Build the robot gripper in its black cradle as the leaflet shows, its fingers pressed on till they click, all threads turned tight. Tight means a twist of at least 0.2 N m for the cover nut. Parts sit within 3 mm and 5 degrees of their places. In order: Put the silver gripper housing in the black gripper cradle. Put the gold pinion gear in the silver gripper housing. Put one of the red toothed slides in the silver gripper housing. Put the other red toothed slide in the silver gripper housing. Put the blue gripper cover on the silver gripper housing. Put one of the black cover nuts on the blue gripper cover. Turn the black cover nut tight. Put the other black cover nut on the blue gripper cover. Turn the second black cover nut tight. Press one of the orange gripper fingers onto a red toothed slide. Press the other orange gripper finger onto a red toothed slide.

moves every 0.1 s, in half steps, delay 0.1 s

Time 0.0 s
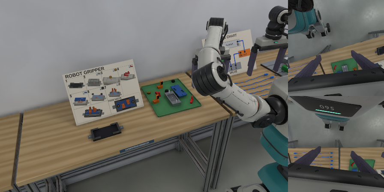C537 R636642479500600500402500479128e709589488 L567644461500600500402500479128e547592390

hold
B500500503
B500500510
B500500520
B500500530
L500500498 B500500539
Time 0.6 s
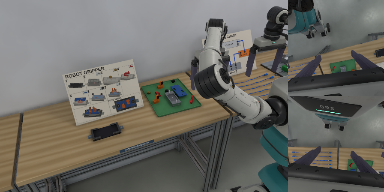C537 R633642478500600500403500475128e706589489 L565644456500600500403500475128e547592387

B500500548
R498500498 L500500498 B500500555
B500500562
B500500568
B500500572
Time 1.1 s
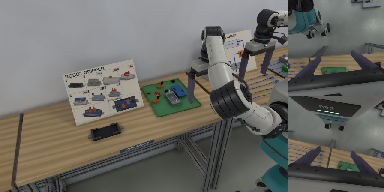C537 R618642469500600500411500455128e690589495 L557644434500600500410500455128e554592364

L500500498 B500500575
B500500577
B500500577
B500500576
B500500575
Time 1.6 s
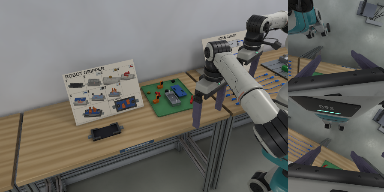C537 R602642453500600500428500431128e663589499 L554644402500600500427500431128e571592333

B500500572
B500500567
B500500561
B500500554
B500500547
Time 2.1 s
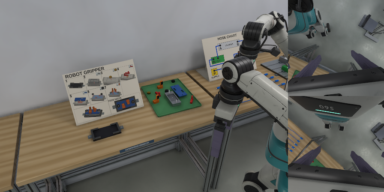C537 R593642436500600500448500414128e639589495 L560644373500600500448500415128e595592311

L498500502 B500500539
R500500502 B500500529
B500500519
B500500510
L500500502 B505500503
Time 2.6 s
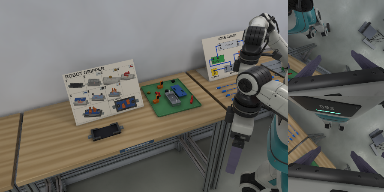C537 R590642427500600500459500409128e627589491 L565644361500600500458500409128e608592303

B517500500
B533500500
B545500500
R495502503 B551500500
B549500500
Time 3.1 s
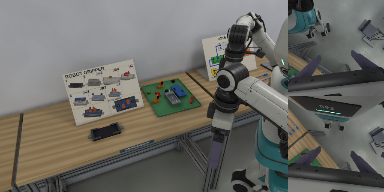C537 R576642434500600500459500409128e615589496 L550644368500600500459500409128e597592308

B542500500
B529500500
B513500500
B502500494
B500500481
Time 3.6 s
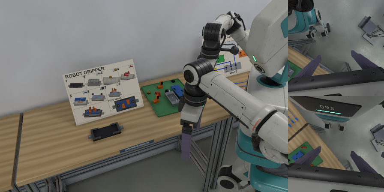C537 R560642441500600500459500409128e597589505 L534644375500600499458500409128e579592316

B503500466
L495502505 B506500452
B507500442
R502500502 B508499435
B508499432
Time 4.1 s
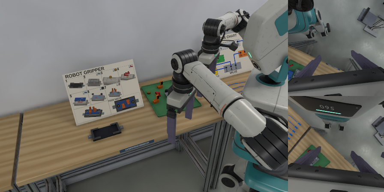C537 R563642454500600500444500417128e608589510 L526644394500600500444500417128e563592326

B508500432
B507500437
B506500446
B505500457
B504500471
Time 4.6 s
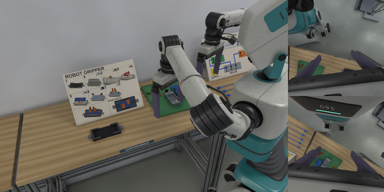C537 R570642472500600500426500433128e627589516 L520644423500600499426500433128e538592349

B502500486
R498500498 L499500496
B500500499
B500500497
B500500495
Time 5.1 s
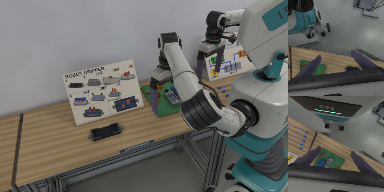C537 R571642475500600500423500436128e632589517 L519644427500600500423500436128e533592355

B501500494
B501500493
B501500491
B501500489
B501500488
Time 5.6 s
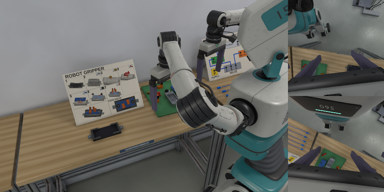C537 R572642477500600500421500438128e634589517 L519644431500600500421500439128e531592358

B502500488
B502500487
R500500500 B502500486
B501500485
B501500484
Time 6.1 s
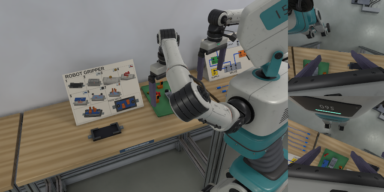C537 R574642481500600500418500442128e638589517 L519644437500600500418500443128e527592364

B502499484
B502499484
B502500483
B502501482
B502500483
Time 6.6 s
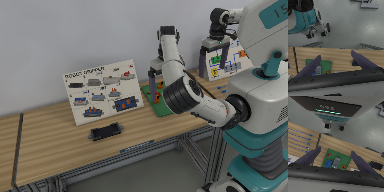C537 R577642485500600500415500448128e643589518 L519644445500600500414500448128e523592371

B502500483
B502500483
B502500484
B502500485
B502500485
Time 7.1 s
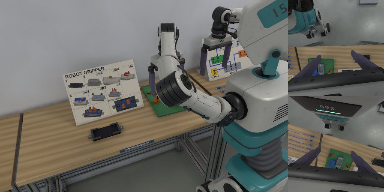C537 R580642489500600500411500454128e648589517 L520644453500600500411500454128e519592379

B501500485
B501500486
B502500487
B502500488
B501500490
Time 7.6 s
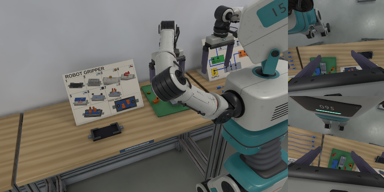C537 R584642492500600500409500458128e653589517 L521644460500600500409500459128e516592386

B501500491
B501500492
B501500493
B500500495
B500500497
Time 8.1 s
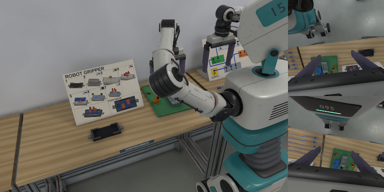C537 R585642494500600500408500461128e656589516 L522644464500600500408500462128e514592391

B500500498
hold
hold
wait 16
B500500499
B500500490
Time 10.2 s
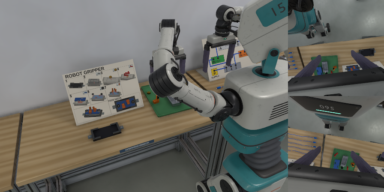C537 R586642494500600500408500462128e656589516 L522644464500600500407500462128e514592391

B500500475
B500500460
R502500502 L503500504 B500500448
B500500439
B500500433
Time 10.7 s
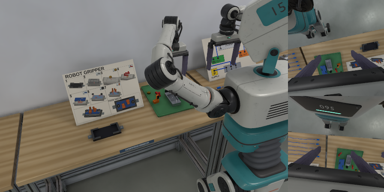C537 R595642499500600500403500475128e670589510 L528644479500600500403500476128e509592411

B500500433
B500500437
R500500500 B500500446
B500500457
B500500471
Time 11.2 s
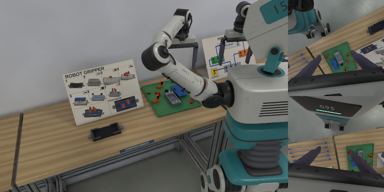C537 R611642505500600500400500497128e685589500 L541644499500600500400500497128e508592434

L498500498 B500500487
R498500498
L498500498
hold
hold
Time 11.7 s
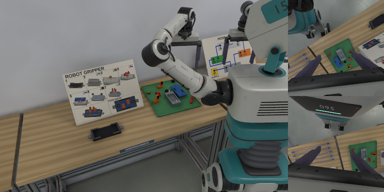C537 R615642505500600500400500502128e688589497 L545644503500600500400500503128e508592440

hold
L498500500
L494502499502498500500
L486502501502494498500
L478504500501490496500e489514486
L471508500503486495500e486520480
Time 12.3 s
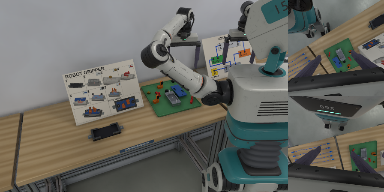C537 R615642505500600500400500502128e688589497 L543644503500600501400500501128e507593439

L465512499505484493500e481528477
L461516498504482491500
L459522498504480491500
L459528500502478491500
L460534502500480490500
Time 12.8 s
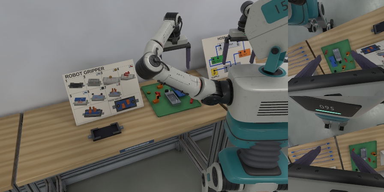C537 R615642505500600500400500502128e688589497 L533648503508600505402509485128e500603433

L464540503500482488500
L470546504500482488500e478558490
L477552509500484488500e478562500
L486556513498486488500e478566513
L496558519496490491500e480564524
